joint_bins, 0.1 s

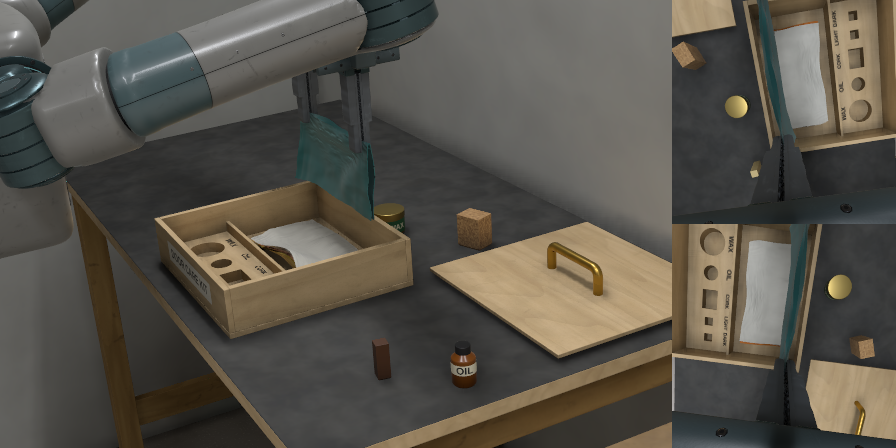R joints 107 26 -98 105 -75 86 -12, 563 -77 223, 0 0 -100, 100 0 0, 3. L joints 112 30 -105 107 107 -81 -17, 562 113 223, 0 0 -100, -100 0 0, 2. Torso joints 723. Base. Camera -94 -1497 741, 36 85 -38, 90 -42 -9

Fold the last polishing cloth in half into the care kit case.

128 128 128 128 128 128 128 0 128 128 128 128 128 128 128 0 128 128 128 128
